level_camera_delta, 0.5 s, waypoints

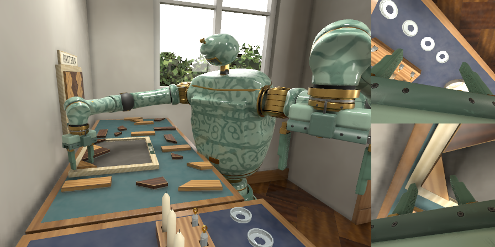R -389 340 741, 1 100 0, 49 0 87, 63. L 242 165 341, 1 100 1, 72 0 -70, 110. Base. Camera 378, 1 23 97, 100 -3 0

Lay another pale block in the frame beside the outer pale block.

R547458491500493500500 L500500500 B500500500
